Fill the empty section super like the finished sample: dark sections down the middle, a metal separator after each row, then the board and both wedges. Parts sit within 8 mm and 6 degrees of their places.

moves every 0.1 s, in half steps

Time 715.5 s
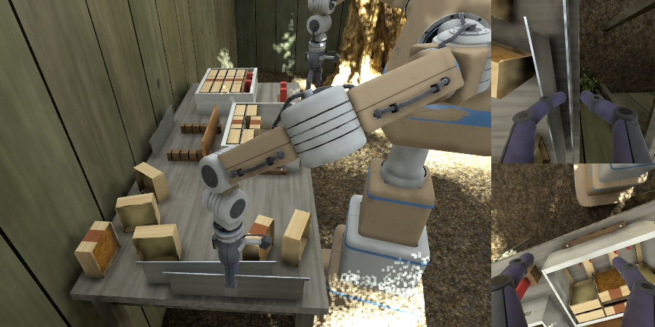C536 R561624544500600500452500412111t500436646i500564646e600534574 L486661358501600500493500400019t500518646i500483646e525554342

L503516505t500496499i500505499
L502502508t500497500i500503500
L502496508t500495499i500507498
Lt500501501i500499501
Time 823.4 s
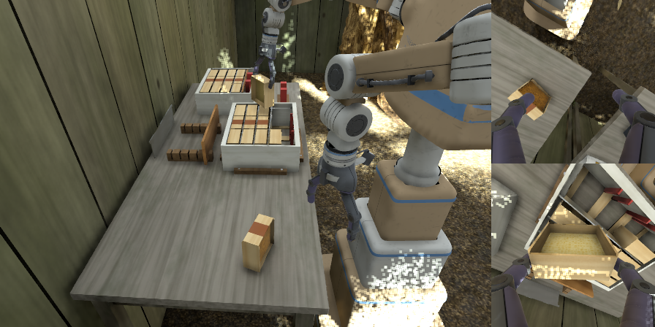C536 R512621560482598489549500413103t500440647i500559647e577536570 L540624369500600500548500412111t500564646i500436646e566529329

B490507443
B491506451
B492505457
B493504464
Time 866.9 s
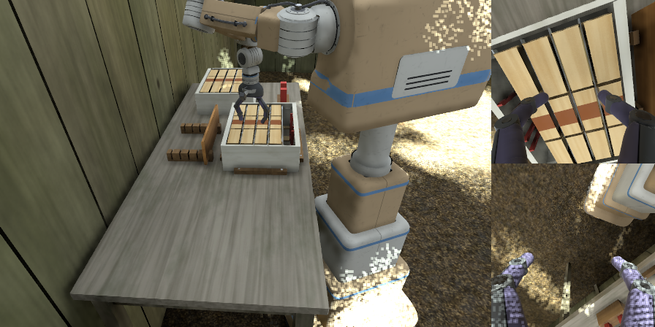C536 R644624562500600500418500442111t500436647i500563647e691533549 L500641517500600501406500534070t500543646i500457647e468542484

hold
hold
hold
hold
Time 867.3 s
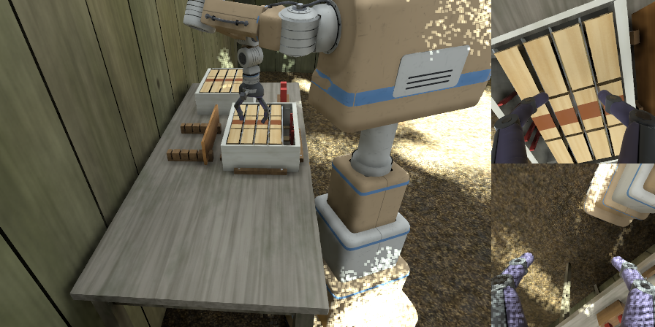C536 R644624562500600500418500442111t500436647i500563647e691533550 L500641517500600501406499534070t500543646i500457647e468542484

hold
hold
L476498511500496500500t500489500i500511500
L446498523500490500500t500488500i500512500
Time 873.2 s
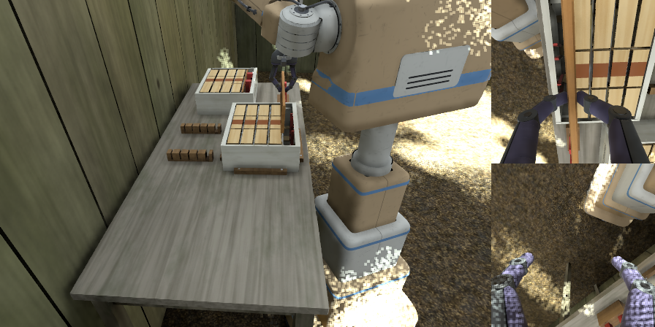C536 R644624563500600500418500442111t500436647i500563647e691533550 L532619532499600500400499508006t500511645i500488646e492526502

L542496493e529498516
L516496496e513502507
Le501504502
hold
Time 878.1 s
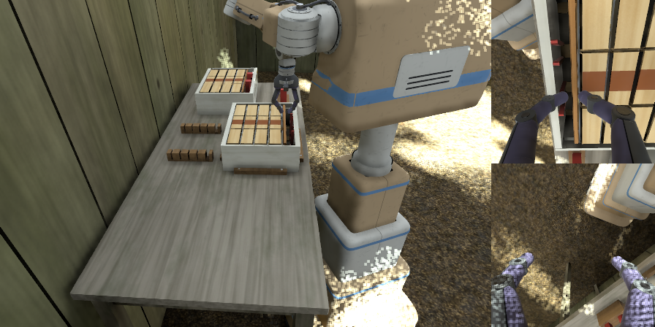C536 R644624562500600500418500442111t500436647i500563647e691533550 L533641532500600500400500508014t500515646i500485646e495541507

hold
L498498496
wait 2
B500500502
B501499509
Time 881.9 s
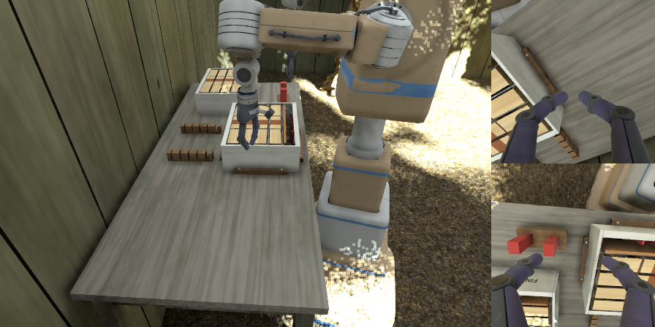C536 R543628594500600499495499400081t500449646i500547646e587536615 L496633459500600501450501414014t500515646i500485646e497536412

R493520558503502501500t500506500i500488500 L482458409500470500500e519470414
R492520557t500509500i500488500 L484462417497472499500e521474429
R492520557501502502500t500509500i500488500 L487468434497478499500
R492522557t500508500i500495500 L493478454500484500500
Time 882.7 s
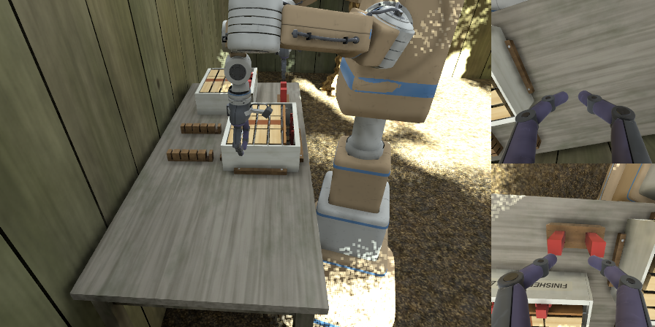C536 R539638618501600500493500400043t500469646i500529647e586542615 L492624438500600501471501404014t500515646i500485646e503531391

R495516541t500502500i500497500
R499516528t500509499i500493498
R500508512t500502501i500506501
hold
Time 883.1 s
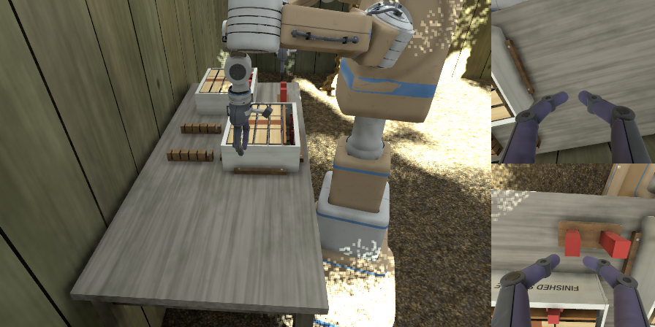C536 R538642626500600500492500400031t500474645i500521645e584545614 L492624438500600501471500404014t500515646i500485646e503531391

R502496499
Rt500499500
hold
hold
L502498499
R503496496
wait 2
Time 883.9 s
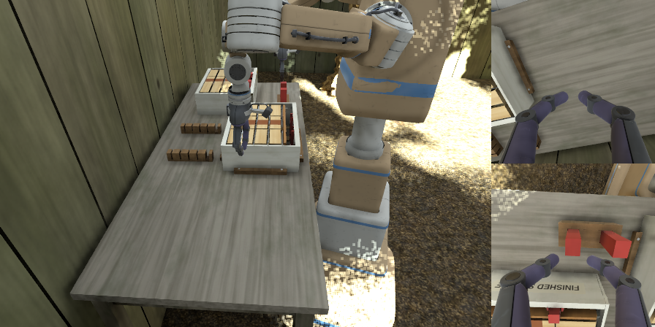C536 R538642626500600500492500400039t500472646i500527647e584545614 L492624439500600501471500404014t500515646i500485646e503531391

hold
R508516498502502499500
R512536498502504499500
R511540499
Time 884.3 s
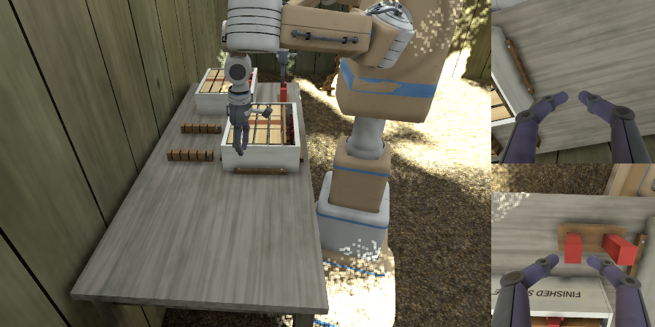C536 R539647626501600501491501400039t500472646i500527647e584547614 L492624438500600501471500404014t500515646i500485646e503531391

R506532499
R504520498
hold
hold
Rt500506500i500494500
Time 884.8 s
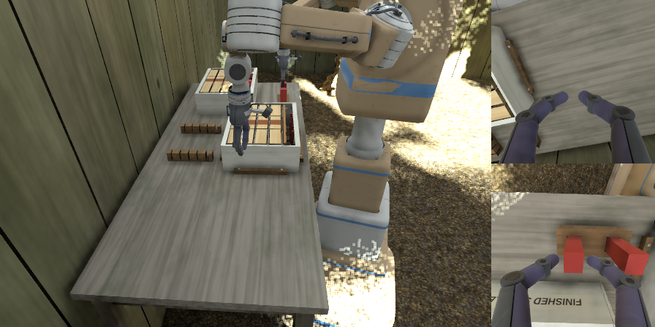C536 R539651626500600501491501400039t500472646i500527647e583550614 L492624439500600501471500404014t500515646i500485646e503531391

Rt500512500i500488500
Rt500512500i500488500
Rt500502499i500498499
Rt500505497i500491496
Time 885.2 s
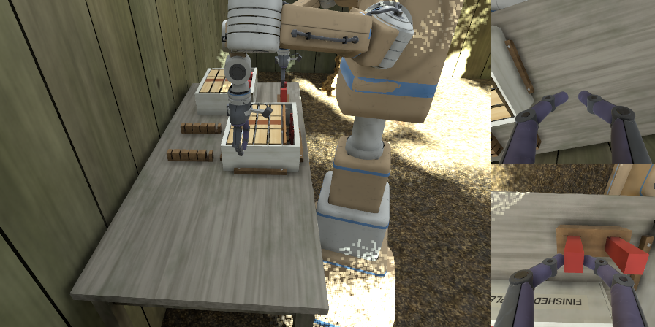C536 R539651626500600501491501400022t500481647i500520647e583550614 L492624438500600501471500404014t500515646i500485646e503531391

Rt500512495i500482492
R503492496t500516494i500477491
R501470497
R502442499i500478491
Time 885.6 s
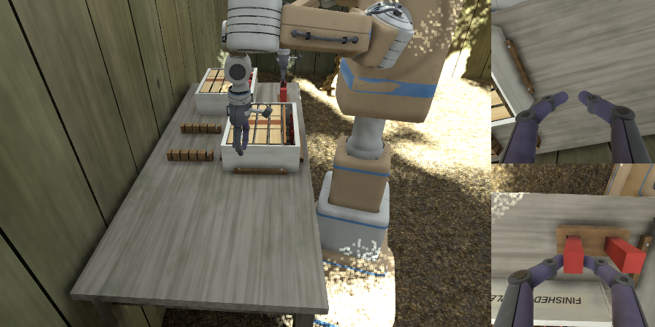C536 R539649626500600501491501400019t500482645i500518646e584549614 L492624439500600500471500404014t500515646i500485646e503531391

R504414498
R503396496t500515494
R502390495
R500392488
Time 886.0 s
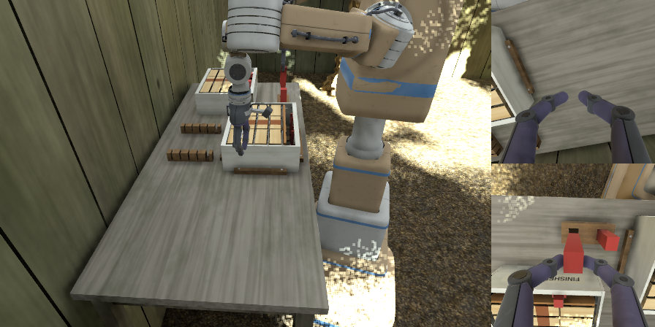C536 R539629626500600501491501400019t500482645i500518646e589538616 L492624439500600500471500404014t500515646i500485646e503531391

R500414459e500450491 L502498499
R499440428e497460490
R497470403e486472487
R497488390e477474483
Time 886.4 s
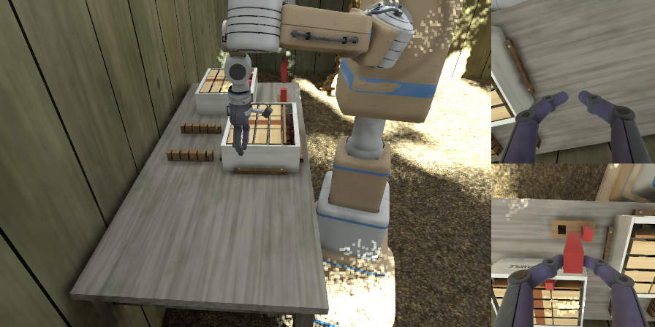C536 R539616616500600501490501400019t500482645i500518646e590530615 L492624439500600500471500404014t500515646i500485646e503531391

R499496389e469482481
R499498389497500499500e463490479
R498500387
R498500387
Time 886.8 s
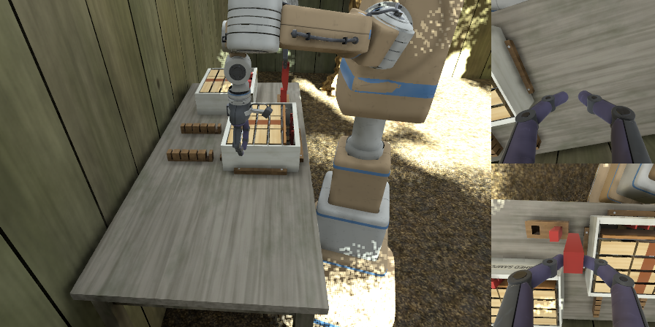C536 R538616590500600501491501400019t500482645i500518646e583526610 L492624439500600500471500404014t500515646i500485646e503531391

R496498388
R496498388
R497498390
R499498389e437492439
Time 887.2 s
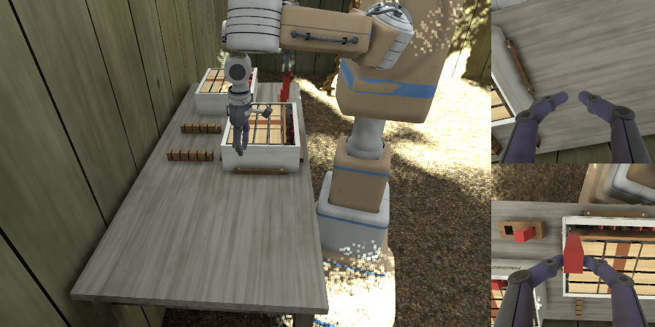C536 R537616566500600501491501400019t500482645i500518646e571526601 L492624438500600501471500404014t500515646i500485646e503531391

R499498389e439480426
R499498389e442482420
R498498392e449490419
R497498390
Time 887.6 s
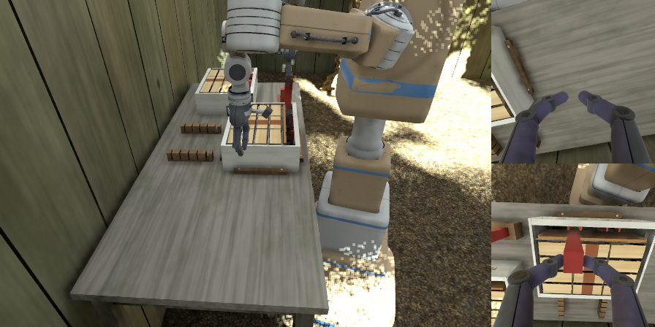C536 R536616543500600501491501400019t500482645i500518646e558522584 L492624438500600501471501404014t500515646i500485646e503531391

R498498392
R500498400
R501498418
R500498441
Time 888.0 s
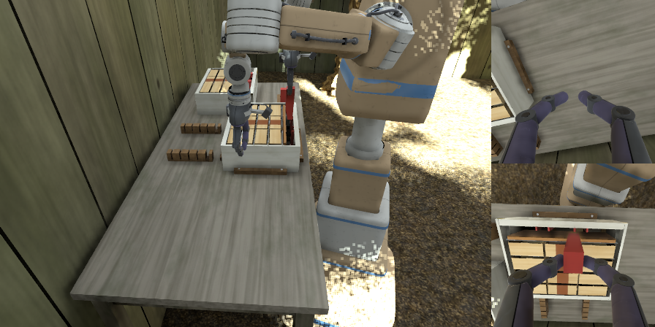C536 R535616523501600501491501400019t500482645i500518646e550523566 L492624438500600501471501404014t500515646i500485646e503531391

R502498470
hold
hold
hold
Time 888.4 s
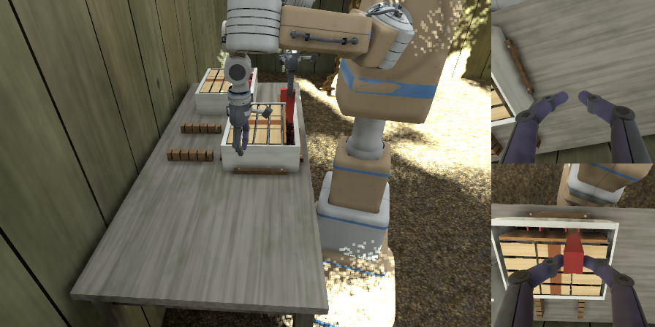C536 R535616517500600501490501400019t500482645i500518646e549524563 L492624438500600501471501404014t500515646i500485646e503531391

hold
hold
R504498503
R503498505
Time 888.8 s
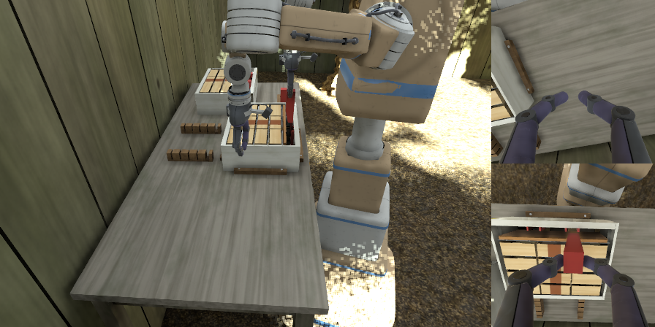C536 R535616517500600500491500400019t500482645i500518646e549524563 L492624438500600501471501404014t500515646i500485646e503531391

hold
hold
hold
R503510501499498498500
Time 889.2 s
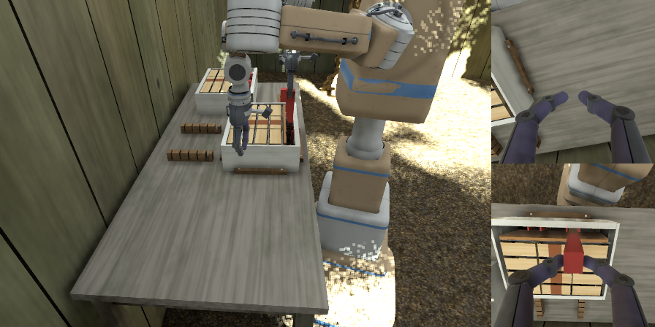C536 R535616518500600500491500400019t500482645i500518646e550524564 L492624438500600501471501404014t500515646i500485646e503531391

R504524503501498497500
R504528503501500497500
R504524503499500498500
R504526503499500498500
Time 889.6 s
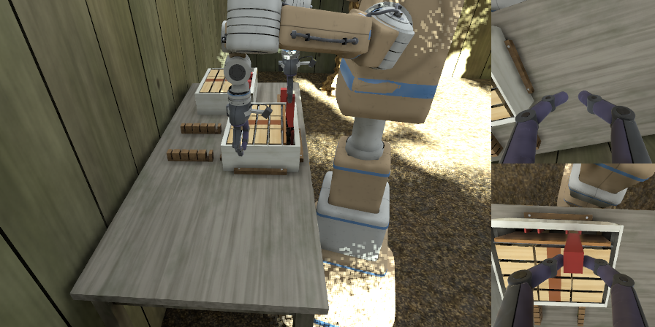C536 R535622518503600500492501400019t500482645i500518646e548528563 L492624438500600501471501404014t500515646i500485646e503531391

R504532503
R505538502
R509540500e493524492
R507546501
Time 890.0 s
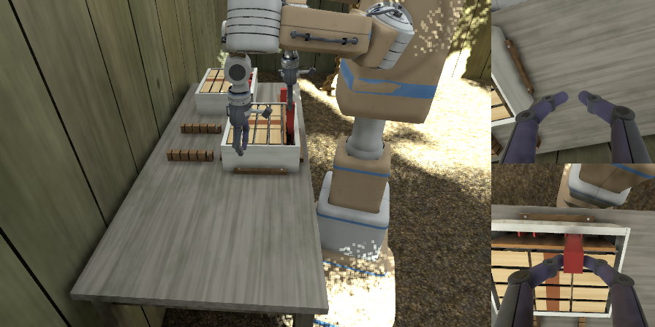C536 R535630518503600500491501400019t500482645i500518646e547534562 L492624438500600501471501404014t500515646i500485646e503531391

R504548500
R503548501
R504548503
R503550501
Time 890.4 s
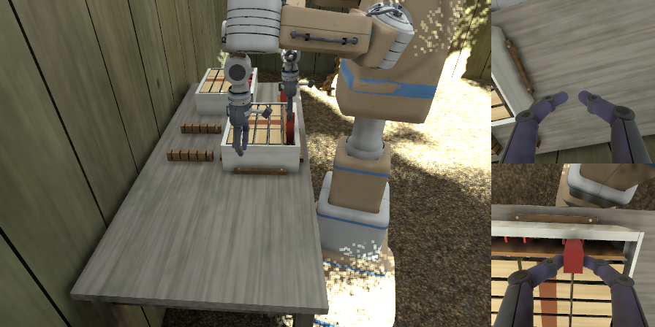C536 R535641518503600500491501400019t500482645i500518646e545542561 L492624438500600501471501404014t500515646i500485646e503531391

R503550501
R504544503
R503536501
R503520501
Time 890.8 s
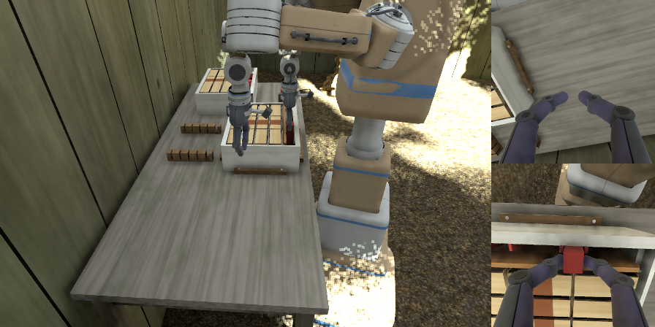C536 R535652518503600500491501400019t500482645i500518646e545549559 L492624438500600501471501404014t500515646i500485646e503531391

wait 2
Rt500511496i500483494
Rt500504499i500494499
Rt500499500i500501500
Rt500497500i500503500
Rt500495500i500505500
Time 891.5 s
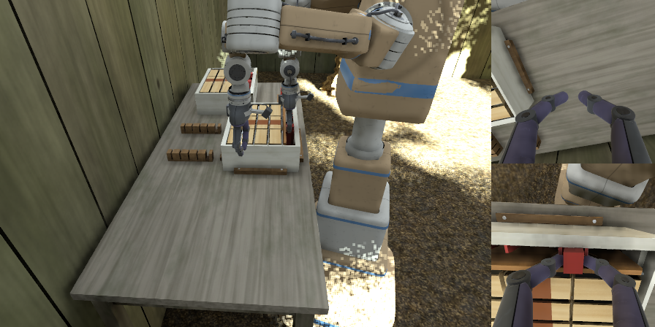C536 R535652518503600500491501400023t500480645i500520646e545550559 L492624438500600501471501404014t500515646i500485646e503531391

Rt500493500i500506500
Rt500494500
hold
R503494501t500499500
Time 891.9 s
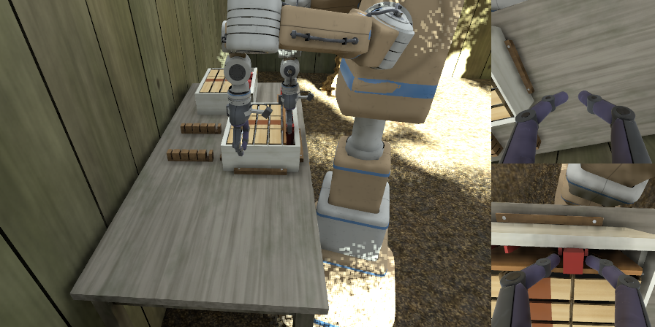C536 R535653518503600500491501400036t500473645i500525646e545550559 L492624438500600501471501404014t500515646i500485646e503531391

R503474501
R503452501
R503446501e502458504
R503452501
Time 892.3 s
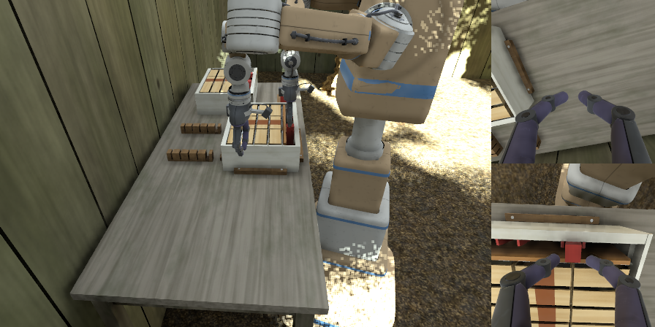C536 R535644518503600500491501400036t500473645i500526646e545544560 L492624438500600501471501404014t500515646i500485646e503531391

R503470501
hold
hold
hold
R506498531t500499500i500502500
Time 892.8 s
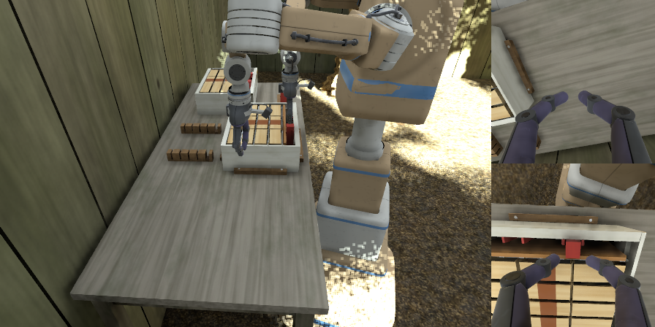C536 R535642518503600500491501400036t500473645i500526646e545541560 L492624438500600501471501404014t500515646i500485646e503531391

R505498563
R504498591
R505498609501498502500
R506498615e536484587
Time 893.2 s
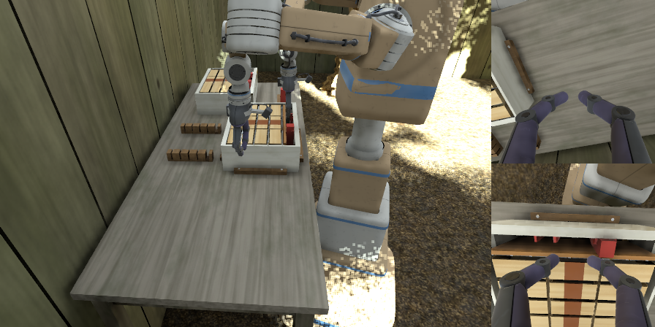C536 R536642532503600500491500400038t500472646i500527646e550540576 L492624438500600501471501404014t500515646i500485646e503531391

R507498613e540484578
R505498613e547488577
R506498615501500502500
R505498613e561508578
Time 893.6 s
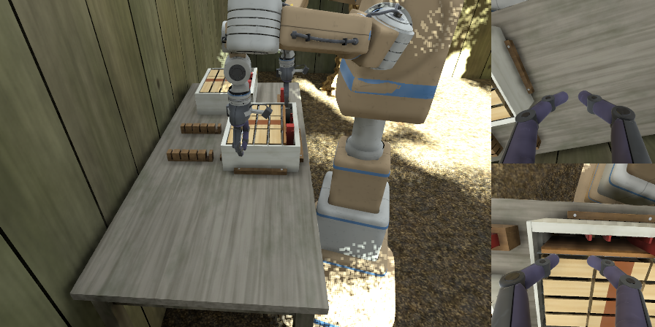C536 R536642557502600500492501400039t500472646i500528646e560537594 L492624438500600501471501404014t500515646i500485646e503531391

R505498613
R505498613e560512560
R505496613501500502500e557512551
R506498611e553510542
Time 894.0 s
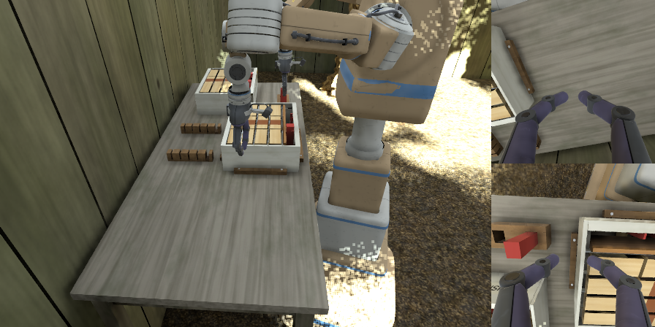C536 R537641584501600500492500400039t500472646i500528646e574540607 L492624438500600501471501404014t500515646i500485646e503531391

R506498611501500502500e549516535
R504502596
R505504575
R504502541
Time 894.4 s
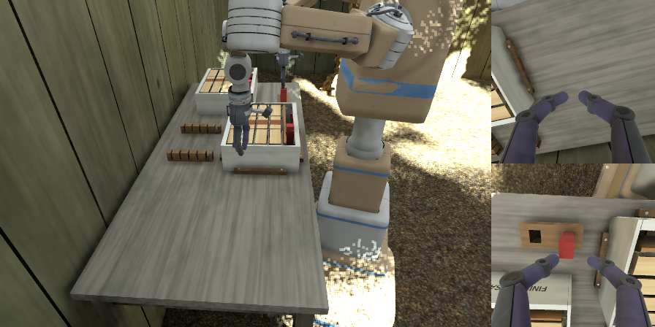C536 R537642605501600499492499400039t500472646i500528646e582542613 L492624439500600501471500404014t500515646i500485646e503531391

hold
hold
R501496497
R501500497
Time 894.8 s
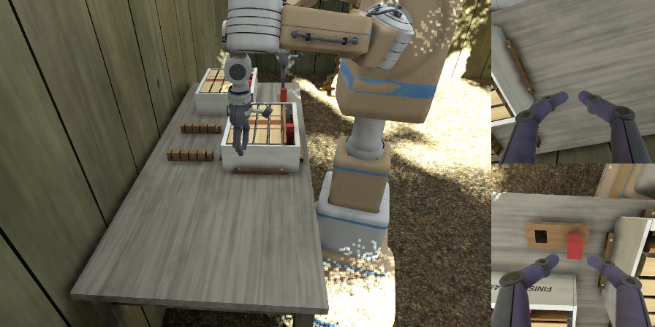C536 R537643607500600500492500400039t500472646i500528646e582543613 L492624439500600501471500404014t500515646i500485646e503531391

R502518495501502502500
R503536494
R502538495
R501532497
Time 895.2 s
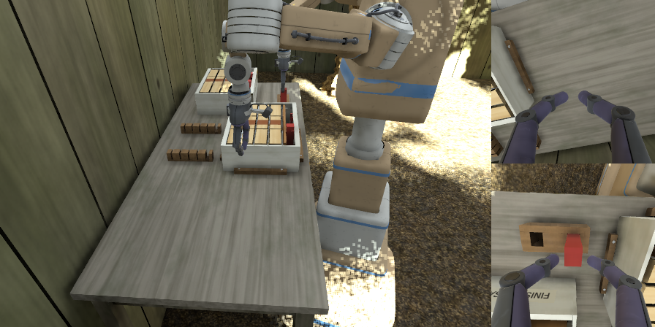C536 R537649606500600500491500400039t500472646i500528646e581546613 L492624439500600501471500404014t500515646i500485646e503531391

R502518499
hold
hold
Rt500505500i500495500
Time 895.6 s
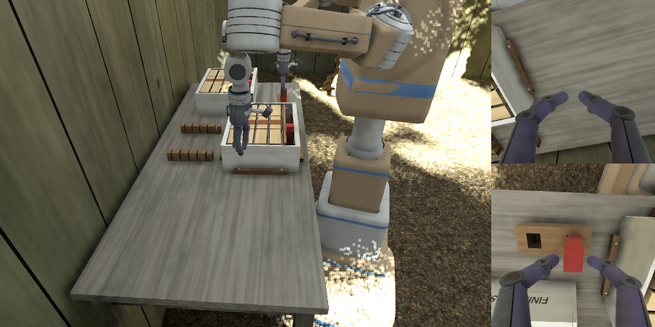C536 R537652606500600500491500400039t500472646i500528646e581548612 L492624439500600501471500404014t500515646i500485646e503531391

Rt500511500i500489500
Ri500489500
Rt500510500i500489500
Rt500503499i500494498
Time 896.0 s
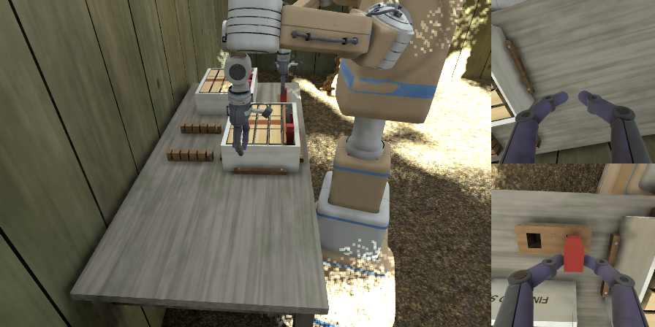C536 R537652606500600500491500400022t500481646i500520647e581548612 L492624439500600501471500404014t500515646i500485646e503531391

Rt500509496i500485494
Rt500514493i500477489
hold
R503492496t500516493i500477490
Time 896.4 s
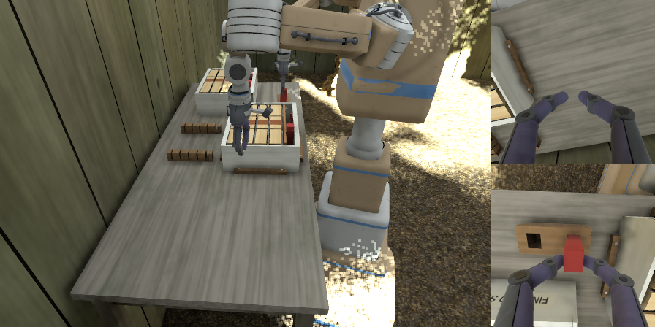C536 R537652606500600500491500400019t500482645i500518646e581548612 L492624439500600501471500404014t500515646i500485646e503531391

R503470496t500516494
R502442499
R502414499
R504396498e515442503
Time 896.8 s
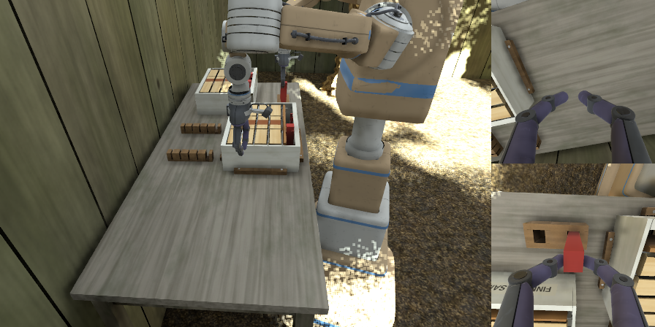C536 R537641606499600501491500400019t500482645i500518646e584542614 L492624439500600501471500404014t500515646i500485646e503531391

R503392496e510440497
R501392490e508442493
R501416461
R502442428
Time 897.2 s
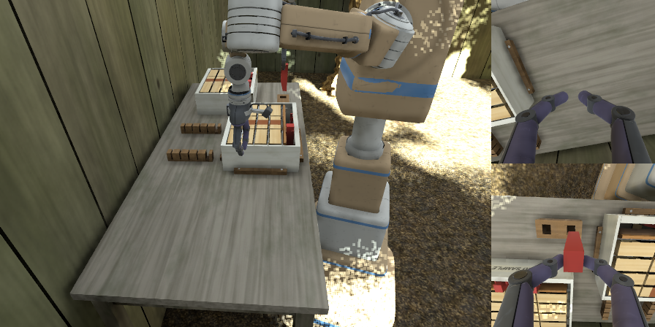C536 R537620603499600501491500400019t500482645i500518646e587530613 L492624439500600501471500404014t500515646i500485646e503531391

R501468406
R501488393e456480469
R501498390e449474462
R501498390e444482455
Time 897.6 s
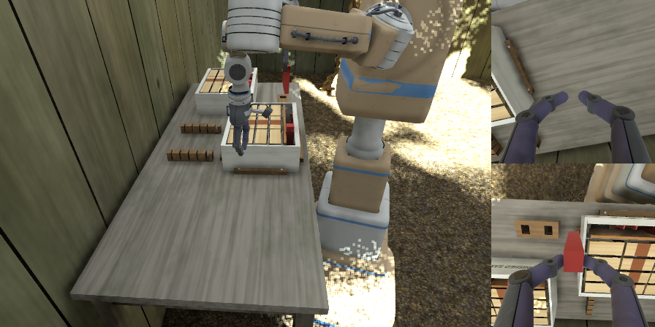C536 R537616584499600501491501400019t500482645i500518646e579525607 L492624439500600500471500404014t500515646i500485646e503531391

R502498392e443492454
R502498392e440498448
R501498393e440500444
R503498396e443500438
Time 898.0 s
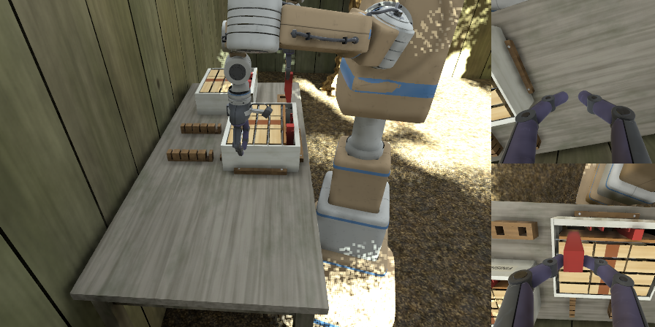C536 R537616558500600501491501400019t500482645i500518646e566524596 L492624438500600501471500404014t500515646i500485646e503531391

R502498417e457500446
R503498439e469502460
R503498469e484502479
Re496498493
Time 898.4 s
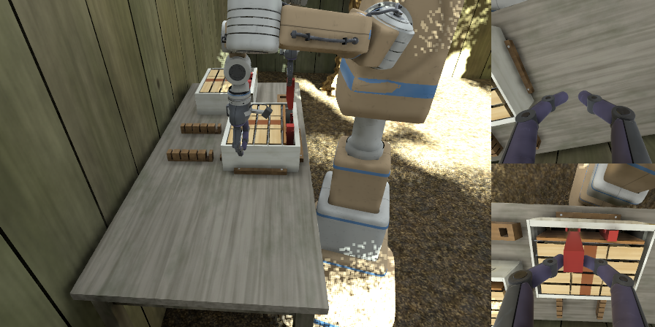C536 R537616544500600501491501400019t500482645i500518646e559523587 L492624438500600501471501404014t500515646i500485646e503531391

hold
hold
R500510504
R498524505
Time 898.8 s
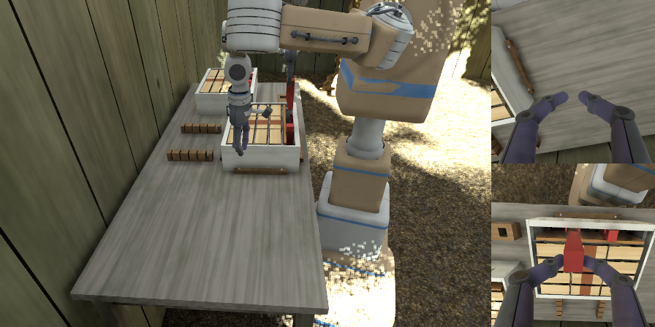C536 R537617544500600501491501400019t500482645i500518646e559524587 L492624438500600501471501404014t500515646i500485646e503531391

R498526505499502498500
R500522504
R502526504
R504532503
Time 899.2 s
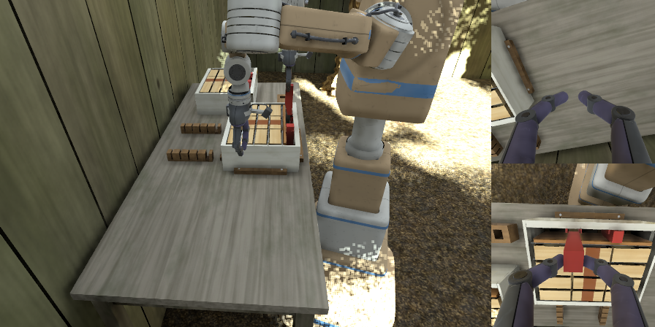C536 R536622545501600500490500400019t500482645i500518646e558528587 L492624438500600501471501404014t500515646i500485646e503531391

R507538501
R509542500
R507546501
R504548500
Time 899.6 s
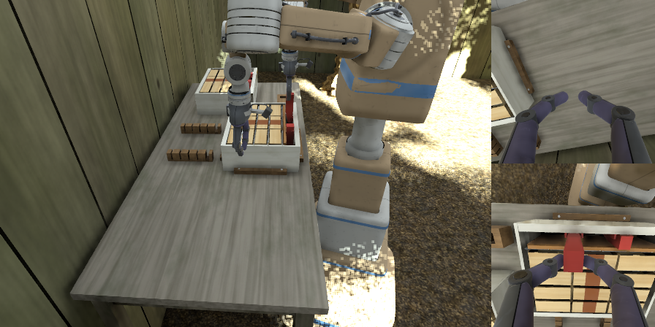C536 R537633545501600500490500400019t500482645i500518646e556536587 L492624438500600501471501404014t500515646i500485646e503531391

R503548501
R503550501
R503548501
R504548500
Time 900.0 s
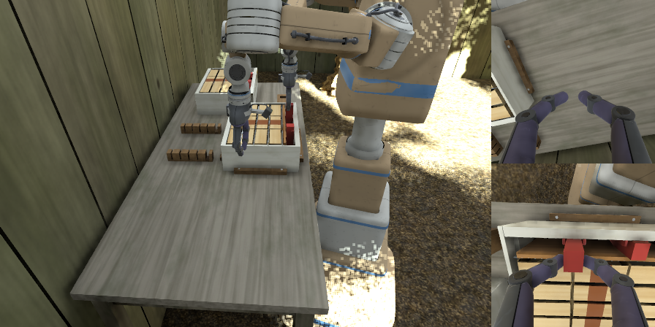C536 R537644545501600500490501400019t500482645i500518646e554544586 L492624438500600501471501404014t500515646i500485646e503531391

R504544500
R503538501
R503520501e497512495
R503504501
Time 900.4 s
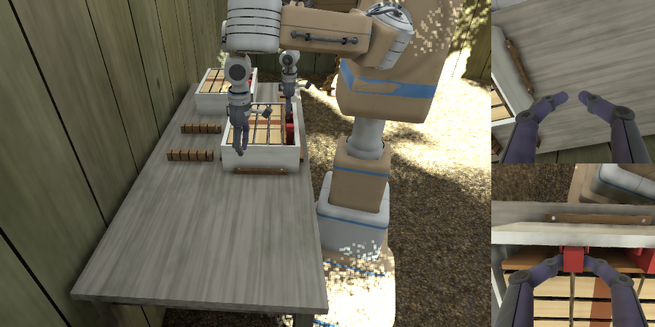C536 R537652545501600500490500400019t500482645i500518646e553550584 L492624438500600501471501404014t500515646i500485646e503531391

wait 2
Rt500512496i500483494
Rt500504499i500494499
Rt500499500i500501500
Rt500497500i500503500
R503500501t500495500i500505500
